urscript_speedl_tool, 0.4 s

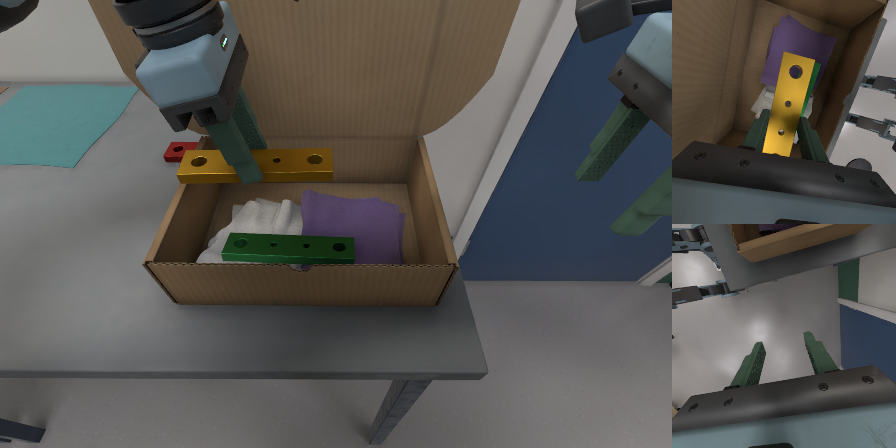R 238 200 202, -1 100 0, 1 0 100, 54. L -87 213 271, 22 98 1, 5 0 -100, 39. Base. Head 0 50. Camera 348, 0 77 64, 100 0 0

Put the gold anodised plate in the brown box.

speedl(in_tool([0.000, 0.000, 0.000, 0.00, 0.00, 0.00]), a=5) # right
rq_move(129) # right
speedl(in_tool([0.100, -0.024, 0.091, -0.02, 0.00, 0.16]), a=5) # left
rq_move(189) # left
set_base([0.000, 0.000, 0.000])
set_head([0.00, 0.00])
